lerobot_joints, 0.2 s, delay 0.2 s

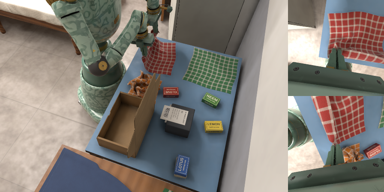R joints 37 24 -67 119 81 -132 33, 328 -75 107, 14 -1 -99, 99 0 14, 2. L joints 42 34 -72 124 81 -121 118, 326 114 108, 13 -1 -99, -1 -100 0, 3. Torso joints 398. Base. Camera 638 -946 1063, -19 53 -83, 94 34 0
{"right_j1.pos": 36.7, "right_j2.pos": 23.9, "right_j3.pos": -67.4, "right_j4.pos": 119.3, "right_j5.pos": 80.8, "right_j6.pos": -132.3, "right_j7.pos": 33.4, "right_grip.pos": 2, "left_j1.pos": 41.9, "left_j2.pos": 34.0, "left_j3.pos": -72.2, "left_j4.pos": 123.6, "left_j5.pos": 80.5, "left_j6.pos": -120.9, "left_j7.pos": 118.4, "left_grip.pos": 2, "t1.pos": 398.0, "forward.pos": 0.0, "left.pos": 0.0, "turn_left.pos": 0.0}

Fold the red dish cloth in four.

{"right_j1.pos": 37.3, "right_j2.pos": 23.5, "right_j3.pos": -66.9, "right_j4.pos": 117.7, "right_j5.pos": 81.2, "right_j6.pos": -131.8, "right_j7.pos": 31.5, "right_grip.pos": 3, "left_j1.pos": 41.3, "left_j2.pos": 33.6, "left_j3.pos": -70.8, "left_j4.pos": 122.6, "left_j5.pos": 81.0, "left_j6.pos": -121.1, "left_j7.pos": 117.7, "left_grip.pos": 3, "t1.pos": 398.4, "forward.pos": -0.1, "left.pos": 0.1, "turn_left.pos": 0.0}
